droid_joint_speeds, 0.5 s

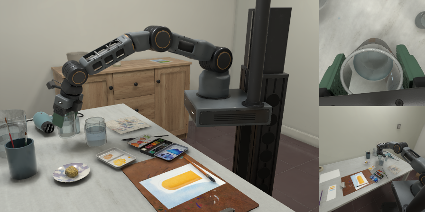R joints -25 65 49 -19 54 -121, 683 232 106, 31 -14 -94, -42 -91 0, 67. Torso joints 469. Camera 417 1233 469, -8 -95 -31, -100 9 0

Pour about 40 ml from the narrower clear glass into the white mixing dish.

[-0.01, -0.04, 0.03, 0.00, 0.01, 0.00, 0.34, 0.000]
